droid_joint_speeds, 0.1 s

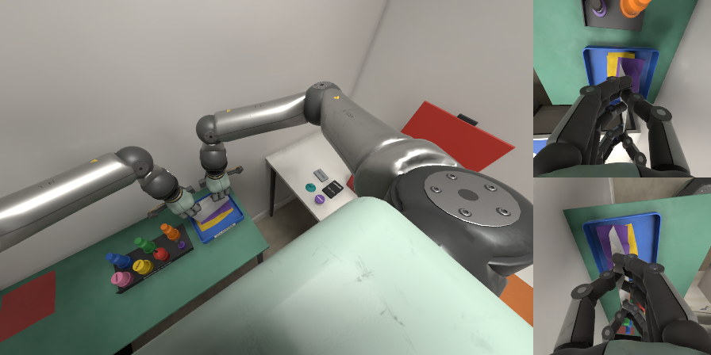R joints 77 29 -95 97 -72 -17 -25, 528 -92 172, 12 10 -99, -99 1 -12, 0, tips 0 -9 145, 23 -5 144, 0 7 149, -23 0 145. L joints 79 18 -99 91 -70 -15 -18, 525 16 169, 12 -11 -99, 99 2 11, 0, tips 0 8 146, 23 5 145, 0 -9 149, -23 2 145. Torso joints 874. Base. Camera 117 -41 809, 48 -32 -82, -55 -83 0

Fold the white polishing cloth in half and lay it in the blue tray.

[-0.05, 0.02, -0.02, 0.05, 0.00, -0.02, 0.03, 1.00, 0.000, 0.000, 0.000, 0.000, 0.000, 0.000, 0.000, 0.000, 0.000, 0.000, 0.000, 0.000, -0.05, -0.03, -0.01, 0.00, -0.06, 0.06, 0.06, 1.00, 0.000, 0.000, 0.000, 0.000, 0.000, 0.000, 0.000, 0.000, 0.000, 0.000, 0.000, 0.000, 0.000, 0.000, 0.000, 0.00]
